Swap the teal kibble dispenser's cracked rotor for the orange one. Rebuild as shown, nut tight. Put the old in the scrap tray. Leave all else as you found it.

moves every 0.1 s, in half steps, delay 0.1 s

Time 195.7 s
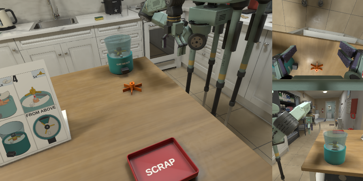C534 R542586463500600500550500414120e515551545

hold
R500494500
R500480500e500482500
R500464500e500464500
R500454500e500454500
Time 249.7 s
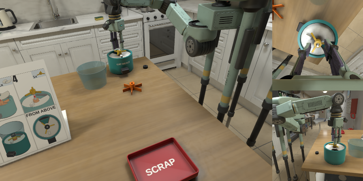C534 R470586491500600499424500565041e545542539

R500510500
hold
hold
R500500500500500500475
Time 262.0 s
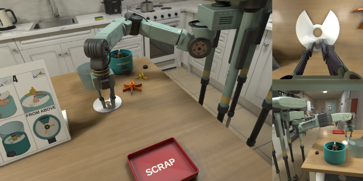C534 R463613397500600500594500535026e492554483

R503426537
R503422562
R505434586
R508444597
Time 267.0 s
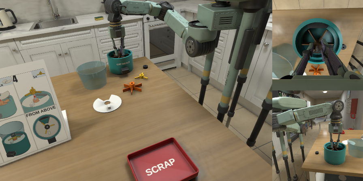C534 R470592491500600500594500534022e542552542

R500438500
R500432500
R501428498
R503424492
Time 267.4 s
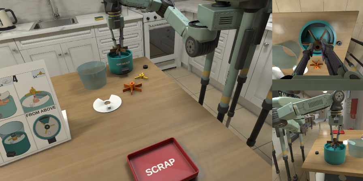C534 R470580491500600500594500534022e542546540

R504416482500496500500e487464475
R510424457500490500500e478464470
R515432429500484500500e474462464
R522454408502482501500e471466461
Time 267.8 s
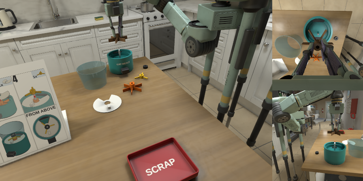C534 R471563485500600500592500538022e539538535

R524472394500480500500
R526490390500480500500
R525500392498480499500
R526508389498478499500e455492458
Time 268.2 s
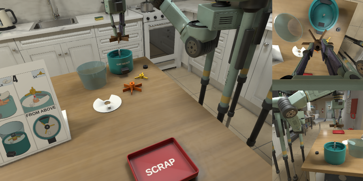C534 R477558463499600501586500551022e533532526

R525514392498480499500e435514455
R525518392498480499500e434516451
R526522390498480499500e445504444
R528524389500478500500e449498437
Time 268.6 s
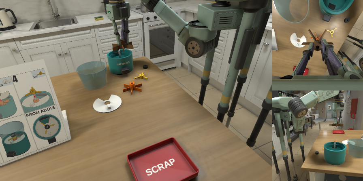C534 R481560443500600500579500562022e521532516

R526526395500480500500e438518433
R524528394498480499500e438522427
R523532392498478499500e450512422
R525532392498478499500e461502420
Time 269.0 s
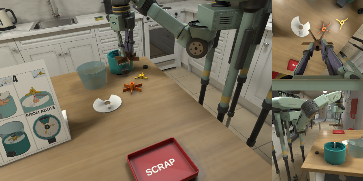C534 R487567417500600501567499574022e509534502

R526532395499480502500e462506416
R524532394497480501500e452530408
R524534396497480501500e457536406
R524538394498480499500
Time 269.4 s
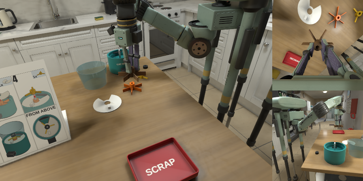C534 R493573395500600501555499584022e500536483

R524538394500480500500
R524536396497480501500
R523538398497480501500
R523538398498480499500
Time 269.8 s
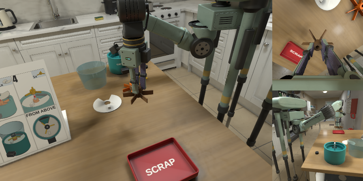C534 R498581373500600501542499591022e496540462

R524540396498478499500e503526402
R523540398497480501500e507532403
R521542397497480501500e515528402
R521542397499480502500e524526407
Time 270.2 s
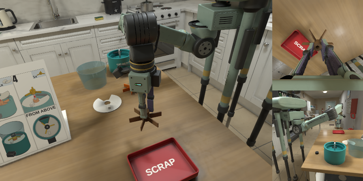C534 R503590351501600501528499596022e496546441

R521542397497480501500e529528404
R521540404497484501500e533530412
R517538417497490501500
R512528439
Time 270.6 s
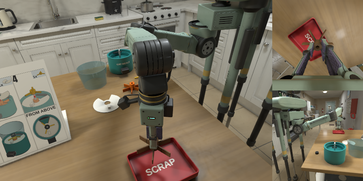C534 R508598330501600501515499599022e503551421

R504516461497498501500
R499506483
hold
hold
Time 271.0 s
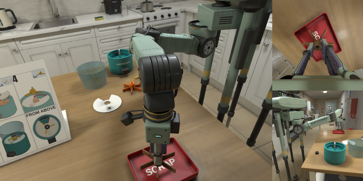C534 R510602323500600500514500599022e507554412

hold
R506510506
R511520510
R511530510
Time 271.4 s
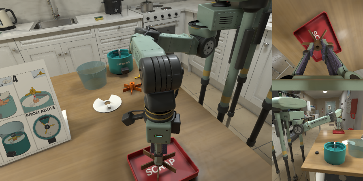C534 R511603324500600500514500599022e507555413

R510532509
R507532504501498498500
R501524503
R500514500
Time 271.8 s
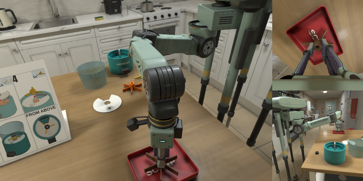C534 R512609325500600500513500599022e505557415

R500506500
hold
hold
R500500500500500500515
hold
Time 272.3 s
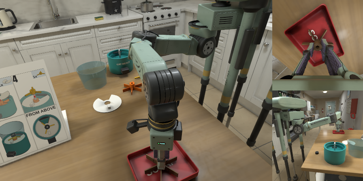C534 R512611325500600500513500599022e504558415

hold
hold
hold
hold
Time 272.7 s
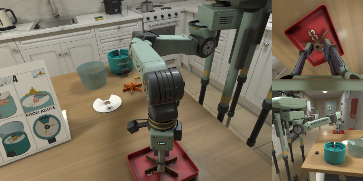C534 R512611325500600500513500599037e504558415

R500498500
R500486500
R499472502
R497456509
R494448523
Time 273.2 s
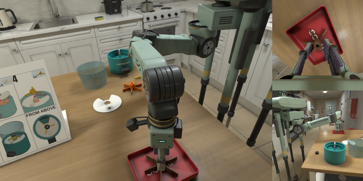C534 R512608325500600500513500599038e505557415

R487450553
R481464582500498500500
R476476604
R476488610502498501503
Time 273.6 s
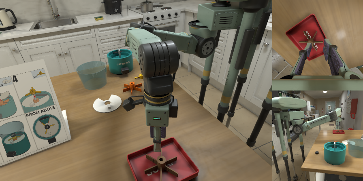C534 R510598336500600500512500599038e501551425

R476496612502498501500
R475500614503496499500e471502608
R474504611e477510608
R474506611
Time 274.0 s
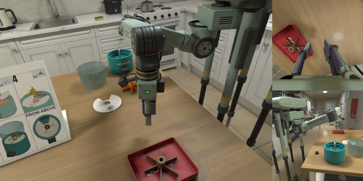C534 R505597359499600499511501599040e493549448

R476508612503498499500
R476510612
R474512616503496499500
R476512612e510524611
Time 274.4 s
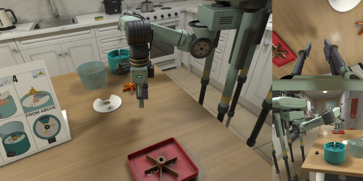C534 R499598382499600500509500600041e492551472

R475514614e516530611
R474514610500498500500
R474516610500496500500
R474516611e548510604
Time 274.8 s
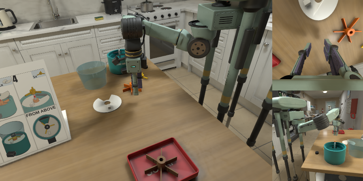C534 R495600403500600500508500600041e495556495

R476516606503498499500e557492595
R480514592
R486510567
R491506541
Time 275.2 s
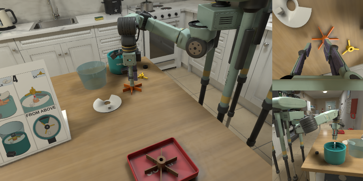C534 R489604428500600500506500600041e506558516

R494504517
R498502506
R500500500
hold
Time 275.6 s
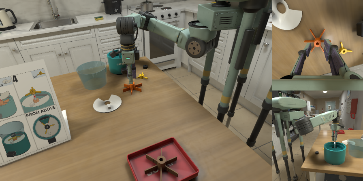C534 R488605433500600500506500600041e509559520

hold
hold
R500514500
R500526500
R502532501
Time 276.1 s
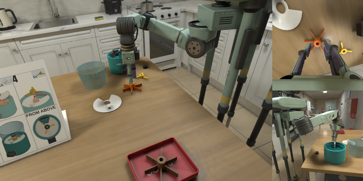C534 R488606433500600500506500600040e509559520

R502530501500498500500
R502518501
R501506498
hold
